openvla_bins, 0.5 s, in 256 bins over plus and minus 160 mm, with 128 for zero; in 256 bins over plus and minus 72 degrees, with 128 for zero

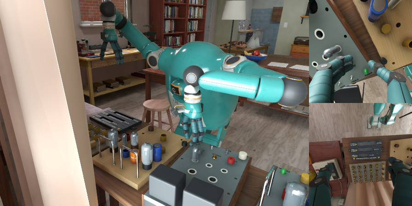R -220 -219 1114, -1 93 36, 75 24 -61, 126, tips 0 -75 146, 12 74 147, -12 74 147. L 135 132 823, 1 95 31, -36 -29 89, 35, tips 0 27 145, 12 -26 146, -12 -25 146. Base. Camera 520, 1 -93 -36

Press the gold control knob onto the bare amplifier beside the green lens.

128 128 128 128 128 128 255 128 128 128 128 128 128 128 128 128 58 138 156 129 100 118 70 128 128 128 128 128 128 128 128 128 128 128 128
